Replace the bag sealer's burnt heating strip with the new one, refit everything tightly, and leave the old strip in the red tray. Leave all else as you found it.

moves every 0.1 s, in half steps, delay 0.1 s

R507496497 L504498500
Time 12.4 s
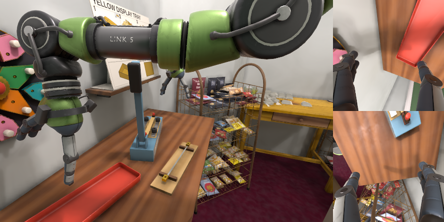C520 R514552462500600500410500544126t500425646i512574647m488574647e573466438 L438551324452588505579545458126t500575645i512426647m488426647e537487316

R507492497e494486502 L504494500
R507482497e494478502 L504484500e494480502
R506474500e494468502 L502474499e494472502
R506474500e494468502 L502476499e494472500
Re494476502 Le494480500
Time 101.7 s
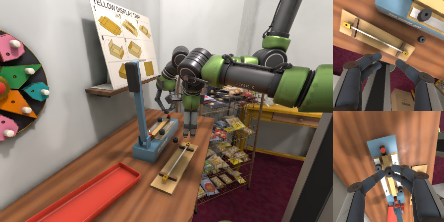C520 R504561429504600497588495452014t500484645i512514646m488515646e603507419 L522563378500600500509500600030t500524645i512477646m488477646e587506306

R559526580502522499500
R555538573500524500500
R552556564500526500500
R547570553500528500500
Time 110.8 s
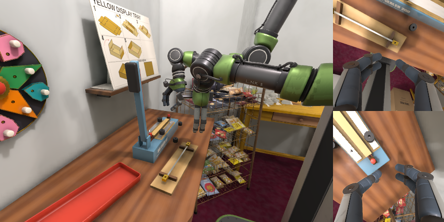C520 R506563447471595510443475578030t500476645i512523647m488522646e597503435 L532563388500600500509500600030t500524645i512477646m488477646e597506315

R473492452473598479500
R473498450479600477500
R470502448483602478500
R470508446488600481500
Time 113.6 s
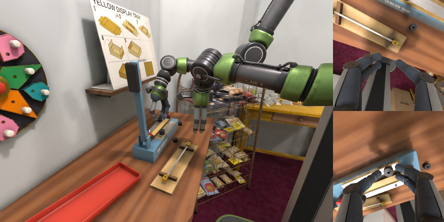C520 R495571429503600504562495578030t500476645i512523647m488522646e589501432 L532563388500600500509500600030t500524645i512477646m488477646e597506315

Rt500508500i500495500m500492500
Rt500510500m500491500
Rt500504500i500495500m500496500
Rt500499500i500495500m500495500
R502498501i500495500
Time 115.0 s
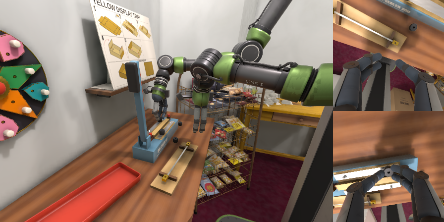C520 R495571429501600505533494594013t500483645i512513645m488513646e585499433 L532563388500600500509500600030t500524645i512477646m488477646e597506315

R504498501499362498500t500510496i500496499m500495498
R504498501499362498500t500506498i500500501m500498499
R505498503499360498500t500504499i500502501m500499500
R505498503501360498500i500501500
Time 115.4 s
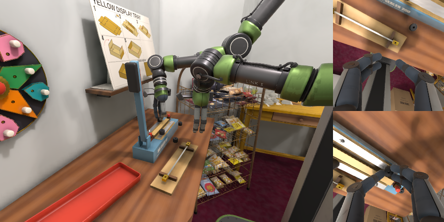C520 R495571429497600505456494589013t500484645i512513645m488513645e572492433 L532563387500600500509500600030t500524645i512477646m488477646e597506315

R505498503501360498500
R505498503501362498500
R503498503501362498500
R503498503501360498500
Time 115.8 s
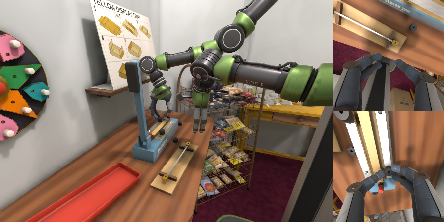C520 R495571429494600501404494529014t500483645i512514645m488514646e564485430 L532563388500600500509500600030t500524645i512477646m488477646e597506315

R503498503502362499500
R503498503502362499500
R502498501502362499500i500498500m500497499
R501498502502362499500
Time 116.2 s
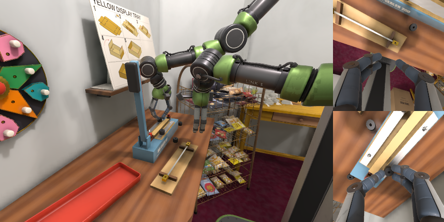C520 R495571429495600497414494450014t500484645i512515645m488514646e565487426 L532563388500600500509500600030t500524645i512477646m488477646e597506315

R501498502502362499500
R502500501502362499500
R502500499502362501500
R502500499502362501500
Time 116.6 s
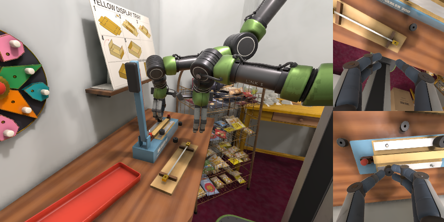C520 R495571429499600494477494403014t500484645i512514646m488514646e576494423 L532563388500600500509500600030t500524645i512477646m488477646e597506315

R502498499502362501500
R502498499501362502500
R502500499500362500500
R502500499500364500500
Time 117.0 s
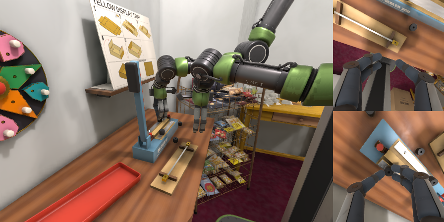C520 R495571429503600496556494417013t500484645i512514646m488514646e588500425 L532563388500600500509500600030t500524645i512477646m488477646e597506315

R502500499501386502500
R502500501499430504500
R502500501499468502500m500497499
R504500501
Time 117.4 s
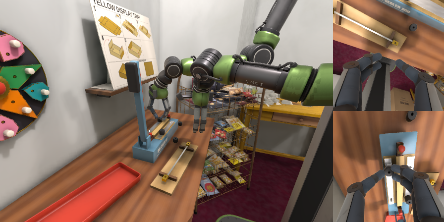C520 R495571429505600499595495471013t500484645i512514646m488514646e594503427 L532563388500600500509500600030t500524645i512477646m488477646e597506315

Ri500498499m500496499
hold
Rm500497499
R504500501500508500500t500501500i500500501m500499500
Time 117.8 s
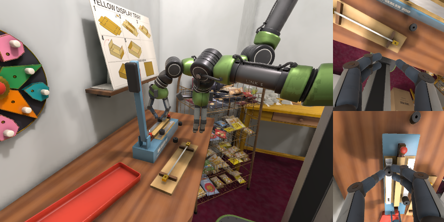C520 R495571429505600499597495475012t500485645i512513645m488514646e595503427 L532563388500600500509500600030t500524645i512477646m488477646e597506315

R504500501500520500500t500499500i500501501m500501500
R504500501500548500500t500498500i500503500m500502500
R504502501499576498500t500497500i500505500m500504500
R504500501500602500500t500497500i500505500m500505500
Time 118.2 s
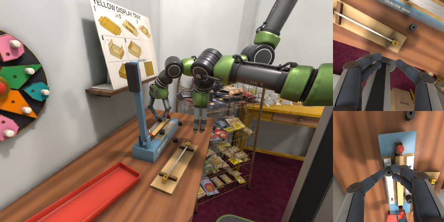C520 R495571429505600498591495459015t500482645i512514646m488515646e595503427 L532563388500600500509500600030t500524645i512477646m488477646e597506315

R502500501500618500500t500497500
R502498499501628502500m500502500
R500498500501632502500i500501500m500501500
R502496499501632502500t500499500i500502500m500501500
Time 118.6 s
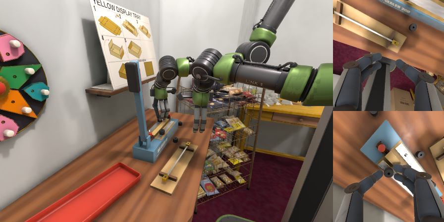C520 R496571429502600495544494410022t500479645i512518646m488519646e588500425 L532563388500600500509500600030t500524645i512477646m488477646e597506315

R502498501500632500500m500502500
R502498501502632499500i500502501
R502498501501632498500t500499501
R502496499499632498500
